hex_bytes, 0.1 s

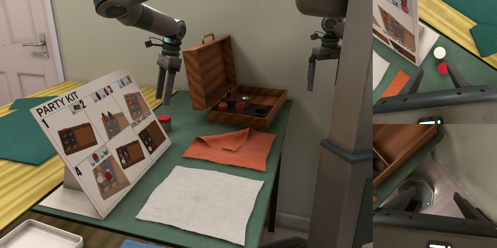R 571 427 1376, 0 100 0, 95 0 31, 128. L -102 410 1212, -21 97 -11, -37 3 93, 78. Base. Camera 558, -1 39 92, 100 3 0

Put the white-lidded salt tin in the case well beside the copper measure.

80080080080080080000088685F88480A80E77563E800800800
